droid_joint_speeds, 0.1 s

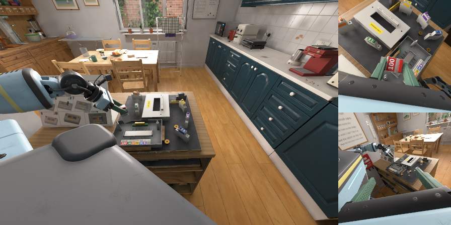R joints 69 52 -10 127 -57 70 -15, 355 -157 417, 7 96 -27, 100 -8 -2, 110. L joints 95 113 -80 126 -81 50 -12, 358 479 177, 53 -22 -82, -40 -92 -1, 44. Torso joints 466. Base. Head 35 42. Camera 143 48 532, 61 42 -67, 57 -82 0

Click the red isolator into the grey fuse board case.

[0.01, 0.00, 0.00, 0.00, 0.00, 0.00, 0.00, 0.00, 0.30, -0.18, -0.21, -0.37, 0.92, 0.67, -1.93, 0.69, -0.001, 0.000, 0.000, 0.00, 0.00, 0.00]
